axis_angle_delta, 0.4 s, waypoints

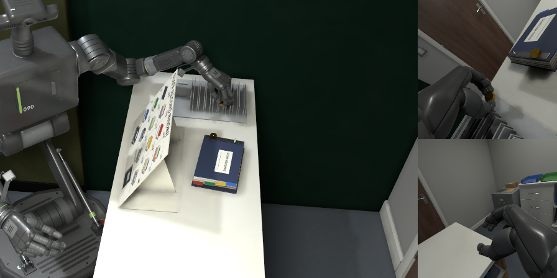R 588 -207 202, 46 71 -53, 89 -35 29, 35, tips 15 22 124, 24 72 125, 7 72 125, -10 40 66, -21 39 60. L 291 621 86, 25 17 -95, -93 -23 -28, 16, tips 15 -32 124, 24 -62 125, 7 -63 125, -10 -43 56, -22 -42 51. Base. Camera 1427 -524 1383, -53 51 -68, 63 77 9

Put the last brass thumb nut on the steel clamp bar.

right position: 0.0 0.0 0.0; rotation: 0.69 0.70 -0.17 0.1; gripper: 3.5; thumb: 0.0 0.0 0.0; index: 0.0 0.0 0.0; middle: 0.0 0.0 0.0; ring: 0.0 0.0 -0.1; little: 0.0 0.0 0.0
left position: 11.7 -3.4 0.5; rotation: -0.45 0.78 0.43 11.2; gripper: 0.1; thumb: 0.1 -2.0 -0.7; index: -0.2 0.9 -0.3; middle: -0.1 1.1 -0.5; ring: 0.1 0.1 0.1; little: 0.1 0.0 0.0
base: 0.0 0.0 0.0
